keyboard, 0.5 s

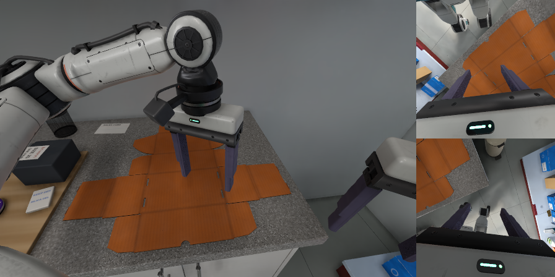R 260 298 130, -5 100 2, 91 5 -42, 90. L -3 299 251, 5 100 -3, -91 6 42, 90. Base. Head 25 38. Camera 445, 0 62 79, 100 0 0

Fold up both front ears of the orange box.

R> a1 L> a1 B 0 0 16.8
